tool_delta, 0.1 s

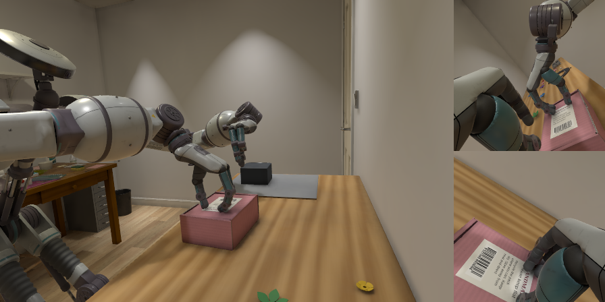R -49 255 731, 4 100 -1, 90 -4 -43, 37, tips 21 28 154, 30 85 155, 6 85 155. L 32 173 903, -2 85 -53, 23 52 83, 8, tips 22 -38 153, 23 -78 155, 9 -55 93. Base. Camera 351, -1 16 99, 100 6 0

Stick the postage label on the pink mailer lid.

R499500504499499500499t499501500i500501500m500500500 L499500501500500500499t500500500i500501499m500500500 B500500500
